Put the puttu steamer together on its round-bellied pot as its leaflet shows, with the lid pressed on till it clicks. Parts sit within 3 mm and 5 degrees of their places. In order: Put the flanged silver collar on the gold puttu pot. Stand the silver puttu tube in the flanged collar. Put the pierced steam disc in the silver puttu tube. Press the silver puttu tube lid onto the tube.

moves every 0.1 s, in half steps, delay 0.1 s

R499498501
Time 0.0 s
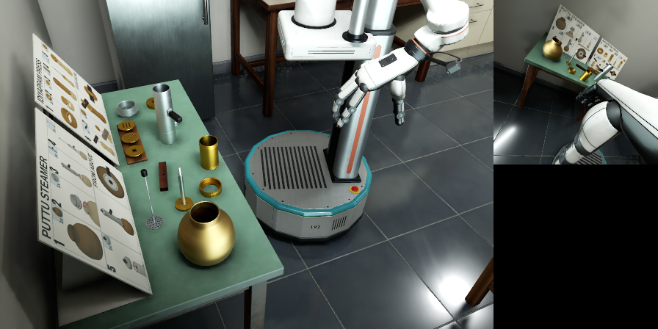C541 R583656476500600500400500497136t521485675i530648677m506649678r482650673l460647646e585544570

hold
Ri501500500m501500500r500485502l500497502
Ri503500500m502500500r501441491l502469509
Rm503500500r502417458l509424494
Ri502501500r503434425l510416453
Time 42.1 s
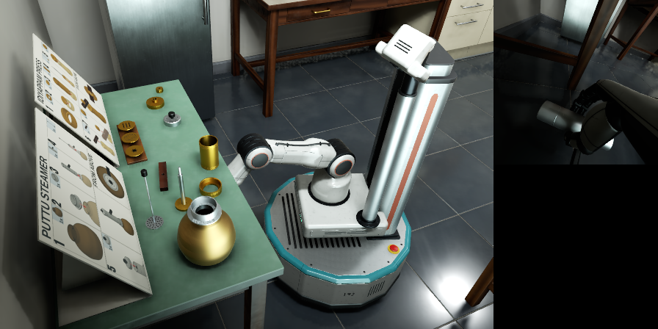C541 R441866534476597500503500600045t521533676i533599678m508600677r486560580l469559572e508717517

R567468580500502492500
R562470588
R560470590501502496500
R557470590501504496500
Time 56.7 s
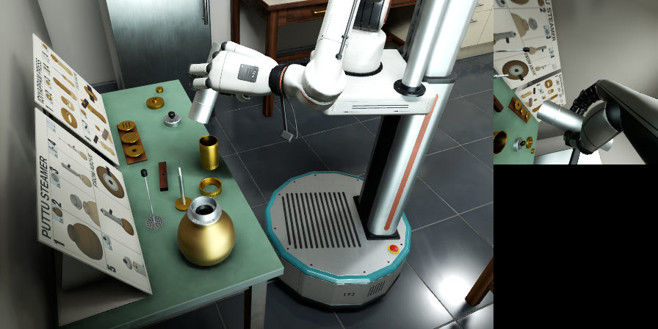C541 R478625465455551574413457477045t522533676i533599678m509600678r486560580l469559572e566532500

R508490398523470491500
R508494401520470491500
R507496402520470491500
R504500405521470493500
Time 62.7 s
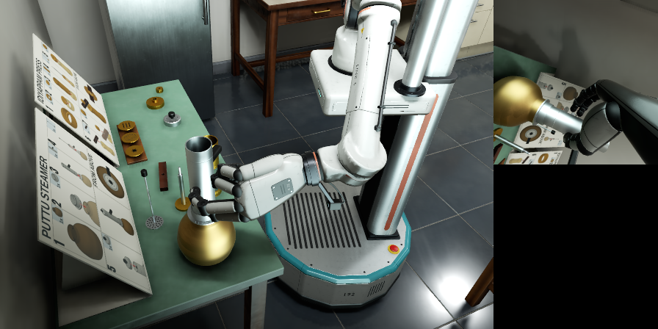C541 R483644399421529554444501417056t521528677i533605678m509605678r486560581l469559572e569557473

R556458460499502499500r500498509l501497505
R535434470496506496500l501498504
R510416482496510493500r500499506l501498504
R491408492491514489500l501500503
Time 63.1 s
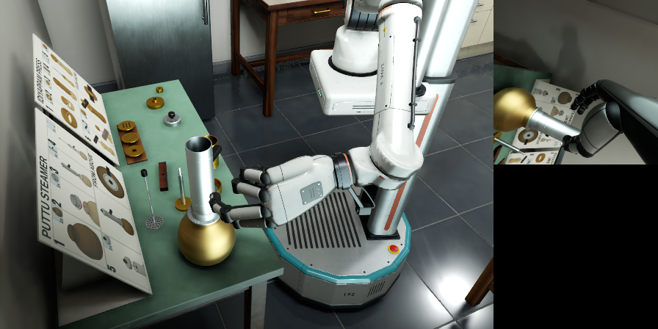C541 R494636391423531555442500418065t521523677i534610678m509610678r486557591l469555580e575557472

R482412496486518486500r500500502
R476420501484520484500l500501502
R472426506483522486500
R468436513482522487500
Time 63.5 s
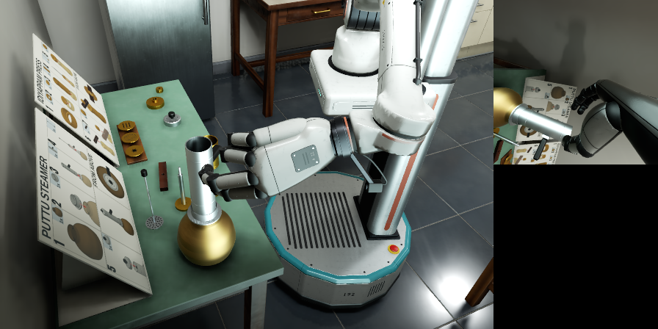C541 R491618390434543561432500426065t521523677i533610678m509610678r486557594l470555584e573554474

R462446518482520487500
R456454524482520487500
R455460528482522487500
R455468531482522490500
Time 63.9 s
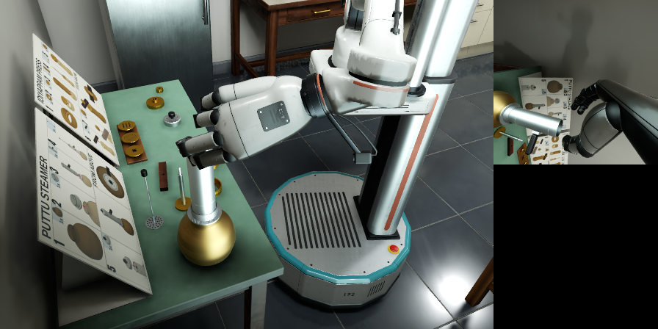C541 R484607393449558563421499438065t521523677i533610678m509610678r486557594l469555584e567554475

R455476531482520490500
R455482534480520492500
R453484535479520493500
R456488535479520493500
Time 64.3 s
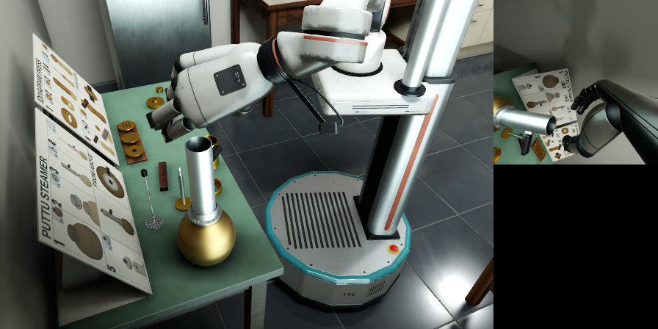C541 R475602399465571561412497452065t521523677i533610678m509610678r486557594l469555584e561555477

R456492535479520493500
R455500537479522493500
R455504537477522494500
R459508535479520496500
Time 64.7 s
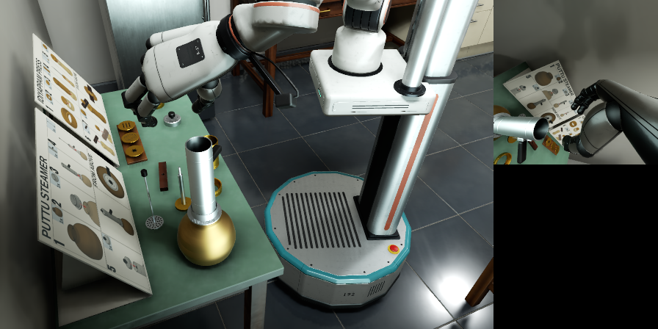C541 R465602406479582553405496468065t521523677i533610678m509610678r486557594l469555584e554553481

R460512534477520497500
R460520534477520497500
R462524535477520500500
R465530533477520500500
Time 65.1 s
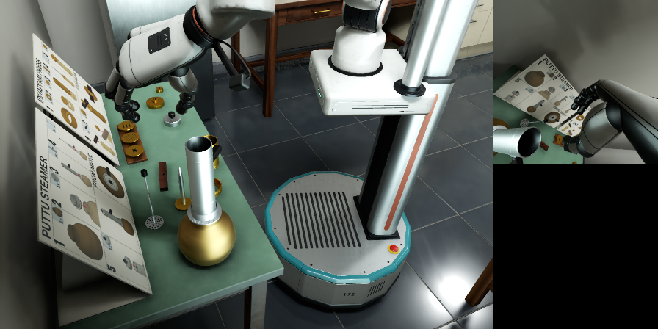C541 R457605413489591541401495484065t521523677i533610678m509610678r486557594l469555584e550551486

R468532530477520500500
R469540528476520501500
R473548527476520504500
R475552526476520504500
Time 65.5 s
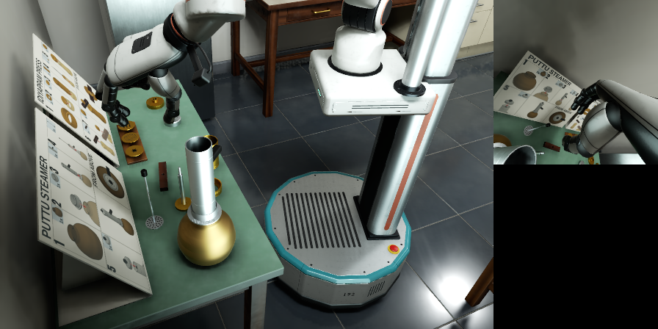C541 R449614418494596526400494500065t521523677i533610678m509610678r486557594l469555584e547548491

R477560523477520503500
R479568521479520504500
R484572518479518507500
R492562514484512507500
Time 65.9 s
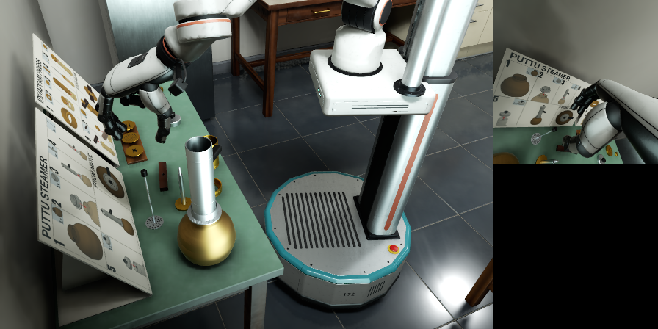C541 R443628422494599510402493517065t521523677i533610678m509610678r486557594l469555584e544546494

R497550508490508504500
R499536504
R500528503
hold
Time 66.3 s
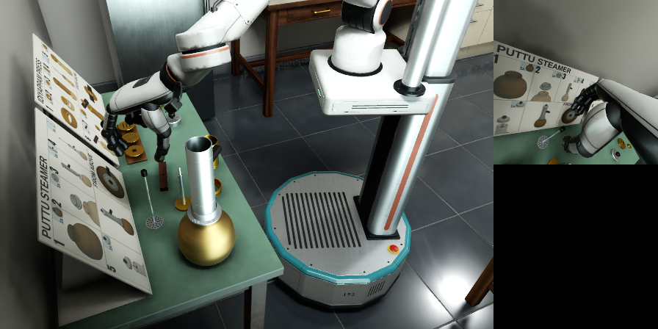C541 R441640423492600502403491524065t521523677i533610678m509610678r486557594l469555584e543547494

R503502503
hold
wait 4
R504498501
hold
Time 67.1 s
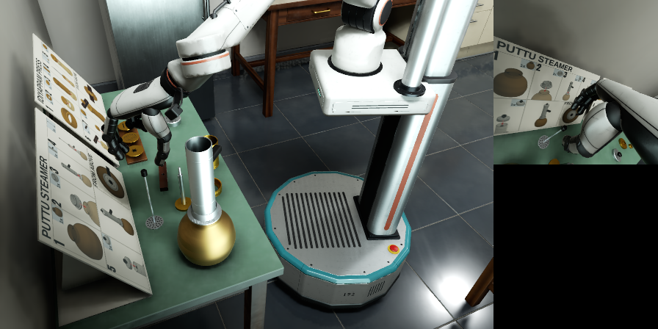C541 R441642423492600502403491524065t521523677i533610678m509610678r486557594l469555584e543547494

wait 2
R503500503t500505500i500495500m500495500
R504502501
R504506501t500505500i500495500m500495500
R503508500t500504500i500495500m500495500
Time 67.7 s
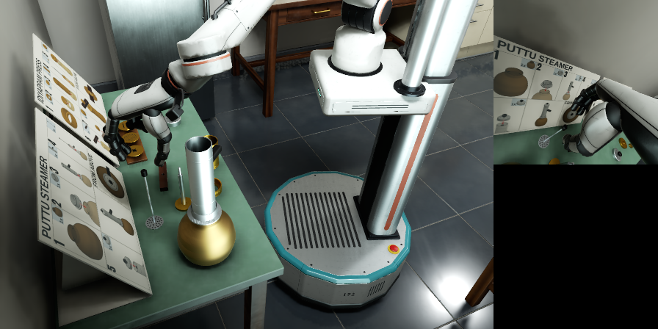C541 R442643423492600502403491524058t521526677i533606678m509606678r486557594l469555584e543547494

R503510500t500504500i500495500m500495500
R504510501t500504500i500495500m500495500
R503510503t500504500i500495500m500495500
R503510503t500504500i500495500m500495500
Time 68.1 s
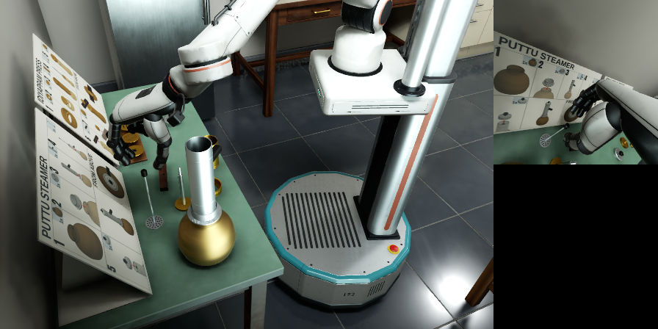C541 R442645423492600502403491524047t521531677i533600678m509600678r486557594l469555584e543548493

R501512501t500504500i500495500m500495500
R503512500t500505500i500495500m500495500
R501512501t500505500i500495500m500495500
R503510503t500505500i500495500m500495500
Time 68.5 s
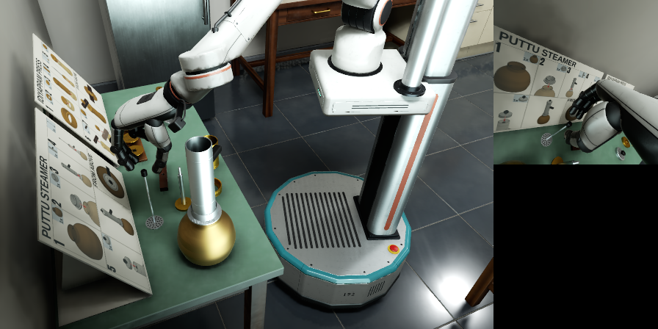C541 R442649423492600502403491524035t522536677i533593678m509593678r486557594l469555584e542549492

R503510503t500505500i500495500m500494500
R503508503t500505500i500495500m500494500
R503508503t500505500i500494500m500494500
R501506501t500505500i500494500m500494500
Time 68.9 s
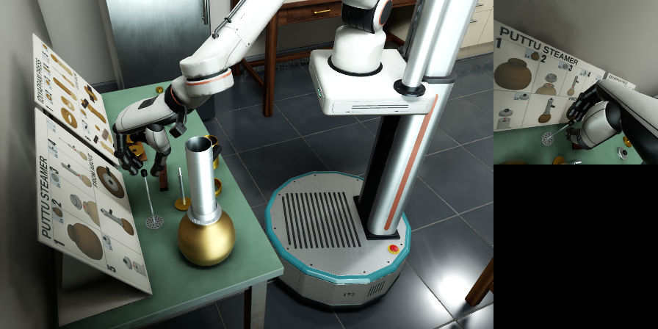C541 R442651423492600502403491524022t522543677i534586678m509586678r486557594l469555584e542550492

R501506501t499505500i500494500m500494500
Rt499505500i500494500m500494500
R503500503t500505500i500494500m500494500
R503500503t500505500i500494500m500495500
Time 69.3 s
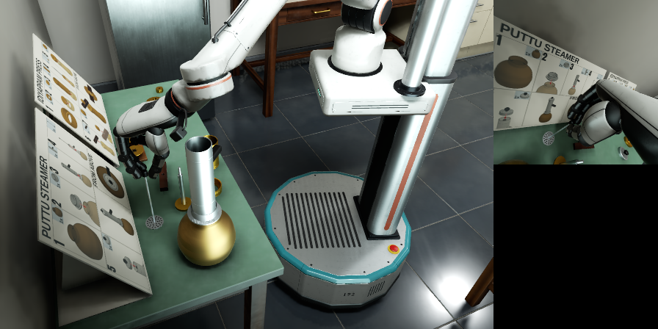C541 R442653423492600502403491524008t521549677i534579678m509578678r486557594l469555584e541551491

Rt500503499i500498499m500499499
Rt501507498i499497498m500498498r500501498l501501498
Rt501511496i498496497m500496497r500500496l501501496
Rt501511496i498494498m500494497r500500496
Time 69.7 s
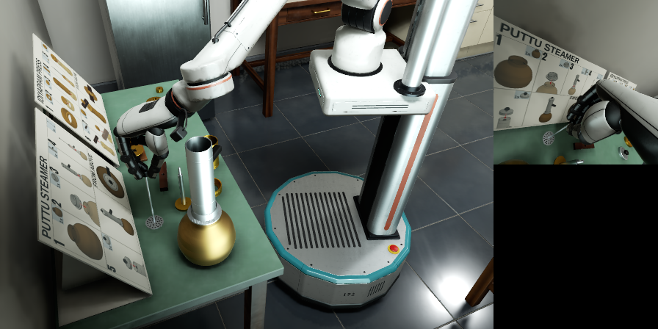C541 R442653423492600502403491524004t521551677i534576678m509576678r486557593l470556584e541551491

Rt501511497i498493498r500500496l501501496
Rm499494497r500500496l501501497
Rr500500496l501501497
Rr500501496l500501497
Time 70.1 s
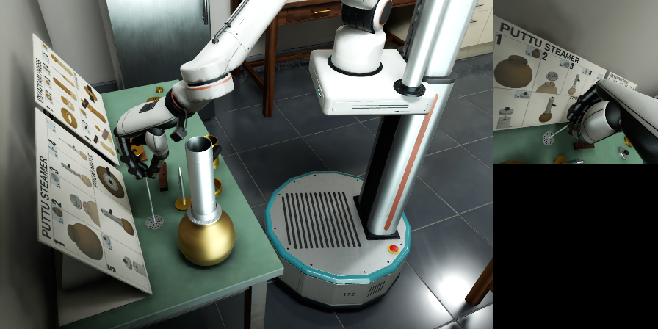C541 R442653423492600502403491524002t521552676i533576678m509576678r486557588l470557579e541551491

R501494501r499501496l500501497
R501482501
R503462503m500495498r499501496l500501497
R506438500
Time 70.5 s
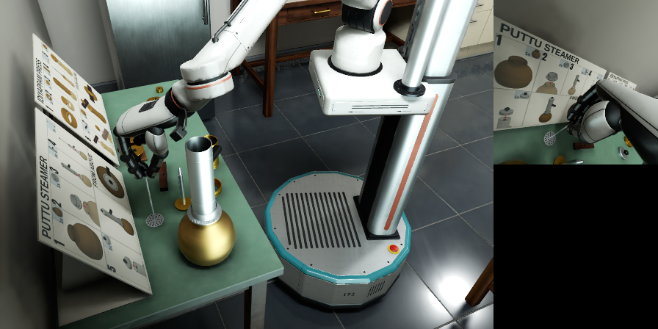C541 R442652423492600502403491524002t521552677i533576678m508575677r486558583l470558575e541550492

R508418497500498500500
R513404496500496500500r500502499l500500499
R514396494500494500500
R516392493500492500500
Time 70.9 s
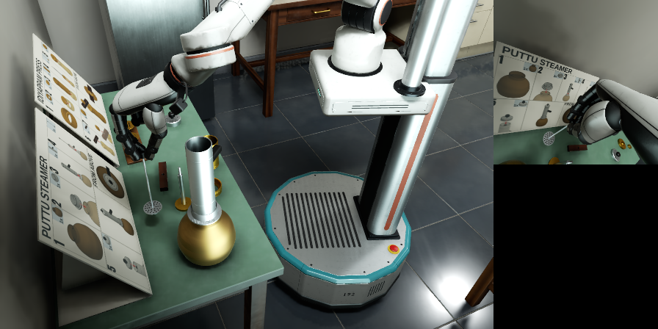C541 R444636422491600502403491523002t521552677i533576678m509575678r486559580l469559573e545545495

R516392493501492499500
R516394493501492499500
R516394493500490500500
R518394493500490500500
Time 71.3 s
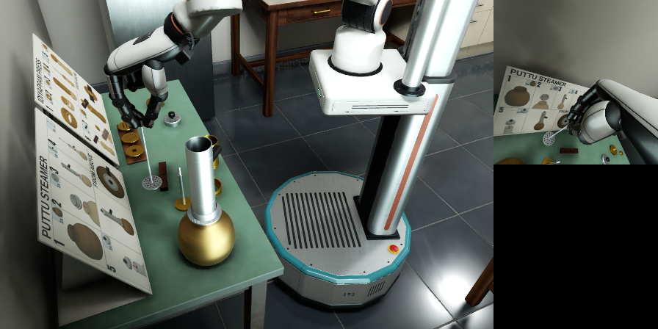C541 R447613420491600502402491517002t521552677i533576678m509575678r486560580l469559572e549539499

R521394493500490500500
R523396491500490500500
R524398490499490499500
R530398487499490499500
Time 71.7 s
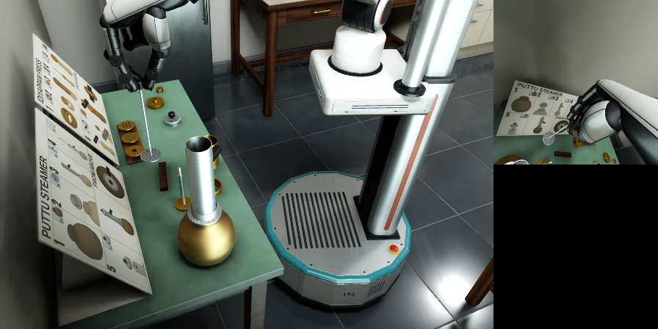C541 R451590417491600501401491509002t521552677i533576678m509575678r486560580l469559572e552536501

R535400484500490500500
R545408480500490500500
R558420473501492499500
R571448469501494499500
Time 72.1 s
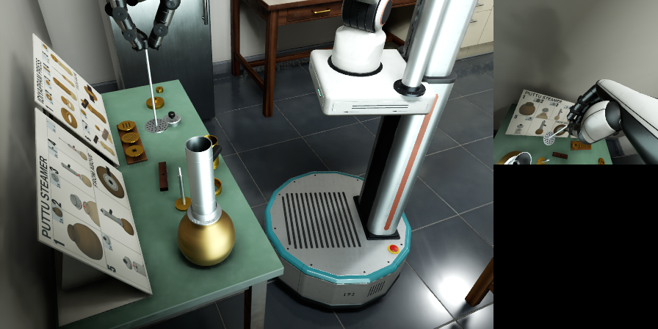C541 R458569413491600500400491501002t521552677i533576678m509575678r486560580l469559572e554536500

R576478466500494500500
R562504474500496500500
R547520484
R525528491
